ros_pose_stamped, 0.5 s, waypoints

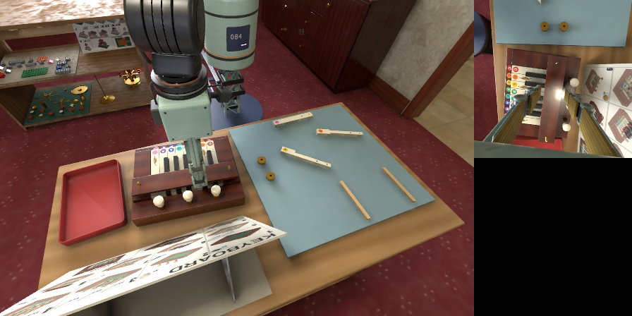R 903 -386 875, -1 0 -100, 99 -11 -1, 66. Camera 1247 -414 1332, -58 23 -78, 33 94 2
pose: {position: {x: 0.9032, y: -0.3859, z: 0.8746}, orientation: {x: -0.745, y: -0.667, z: 0.001, w: 0.002}}
gripper: {position: 0.0659}

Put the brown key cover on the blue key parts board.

pose: {position: {x: 0.9032, y: -0.3860, z: 0.8606}, orientation: {x: -0.745, y: -0.667, z: 0.001, w: 0.001}}
gripper: {position: 0.0439}
